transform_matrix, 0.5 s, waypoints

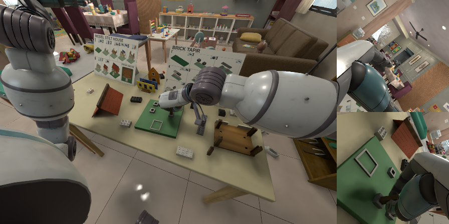R 567 238 67, 43 17 -89, -34 94 1, 0, tips 22 46 153, 24 73 154, 9 56 79. L 505 662 438, 96 27 4, 27 -95 -17, 119, tips 21 13 152, 30 -130 154, 6 -130 154. Base. Head 34 48. Camera 246 44 456, 56 37 -74, 56 -83 0
right matrix: -0.837 -0.336 0.432 0.567 -0.291 0.942 0.168 0.238 -0.463 0.015 -0.886 0.067; gripper: 0.000; thumb: 0.022 0.046 0.153; index: 0.024 0.073 0.154; middle: 0.009 0.056 0.079
left matrix: 0.012 0.273 0.962 0.505 -0.178 -0.946 0.271 0.662 0.984 -0.175 0.037 0.438; gripper: 0.119; thumb: 0.021 0.013 0.152; index: 0.030 -0.130 0.154; middle: 0.006 -0.130 0.154
base: 0.000 0.000 0.000
head: 0.589 0.831

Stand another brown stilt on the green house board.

right matrix: -0.837 -0.336 0.432 0.567 -0.292 0.942 0.168 0.238 -0.463 0.015 -0.886 0.068; thumb: 0.029 0.073 0.142; index: 0.030 0.047 0.142; middle: 0.009 0.055 0.080
left matrix: 0.012 0.272 0.962 0.506 -0.178 -0.946 0.270 0.662 0.984 -0.174 0.037 0.438
